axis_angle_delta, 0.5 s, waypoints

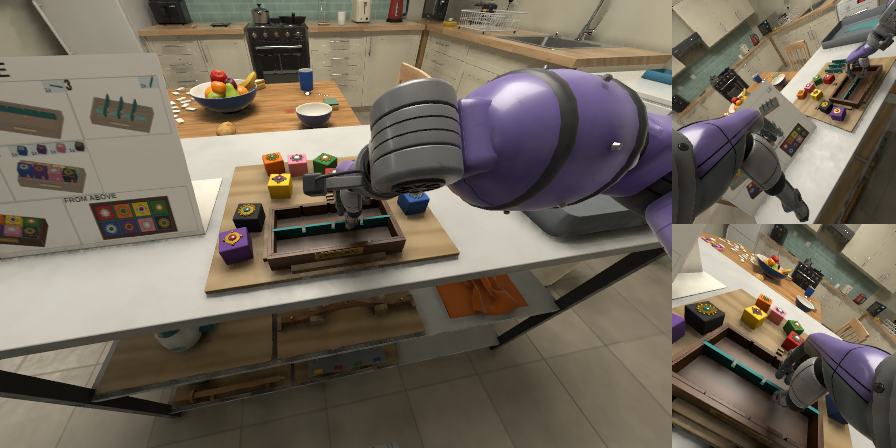R 480 -81 59, 6 3 -100, 100 1 6, 17, tips 15 31 124, 24 63 126, 6 63 125, -10 39 65. L 363 364 274, 0 -1 -100, -91 42 0, 96, tips 15 12 123, 21 -106 124, 4 -106 125, -13 -107 122. Base. Head -10 46. Camera 205 -13 333, 68 -12 -72, -17 -99 0

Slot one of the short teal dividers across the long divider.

right position: 2.6 -3.0 3.0; rotation: -0.04 0.00 1.00 20.0; gripper: 1.8; thumb: 0.0 -0.1 0.0; index: 0.0 0.0 0.0; middle: 0.0 -0.1 0.0; ring: 0.0 0.0 0.1
left position: 0.0 0.0 0.0
